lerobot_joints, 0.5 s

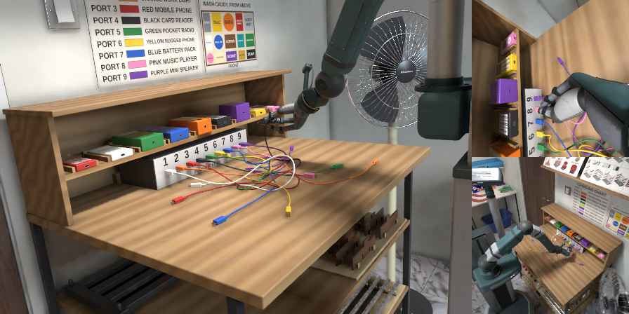R joints -79 52 100 -26 129, 172 688 902, -30 94 -17, 65 7 -76, 0, tips 19 38 124, 24 48 124, 4 50 126. Torso joints 645. Base. Camera -836 7 1117, 75 61 -25, 61 -79 -8
{"j1.pos": -79.4, "j2.pos": 51.7, "j3.pos": 100.3, "j4.pos": -25.8, "j5.pos": 128.8, "grip.pos": 0, "thumb_x.pos": 19.1, "thumb_y.pos": 37.7, "thumb_z.pos": 123.7, "index_x.pos": 23.5, "index_y.pos": 47.6, "index_z.pos": 124.4, "middle_x.pos": 3.6, "middle_y.pos": 50.1, "middle_z.pos": 125.8, "t1.pos": 645.4, "forward.pos": 0.0, "left.pos": 0.0, "turn_left.pos": 0.0}

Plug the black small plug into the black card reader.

{"j1.pos": -79.2, "j2.pos": 51.7, "j3.pos": 100.3, "j4.pos": -25.8, "j5.pos": 128.8, "grip.pos": 0, "thumb_x.pos": 17.3, "thumb_y.pos": 52.3, "thumb_z.pos": 117.9, "index_x.pos": 21.0, "index_y.pos": 40.8, "index_z.pos": 121.6, "middle_x.pos": 5.0, "middle_y.pos": 39.9, "middle_z.pos": 120.0, "t1.pos": 645.4, "forward.pos": -97.5, "left.pos": 0.1, "turn_left.pos": -0.1}
